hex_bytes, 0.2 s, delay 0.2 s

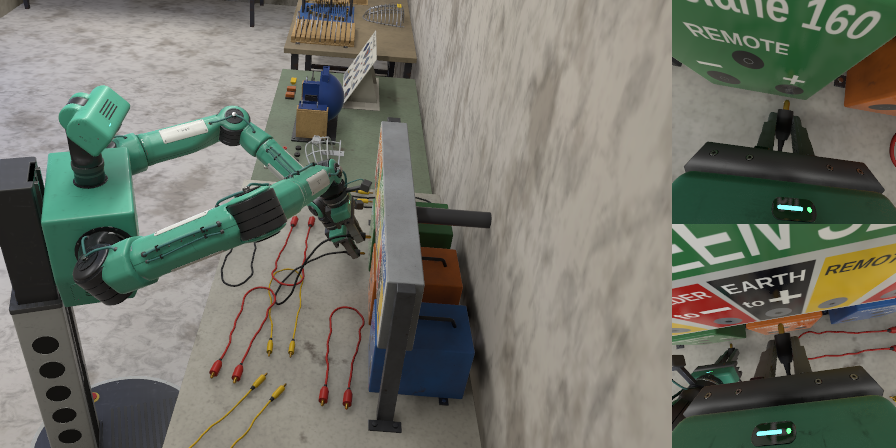R 129 1032 1418, 50 87 -2, -4 0 -100, 22. L 140 1241 1613, 53 85 -2, -4 0 -100, 21. Base. Camera 1287, 4 58 82, 100 -7 0

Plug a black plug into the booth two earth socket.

8607F982A800800800FFF859803841800800800FFF800800800
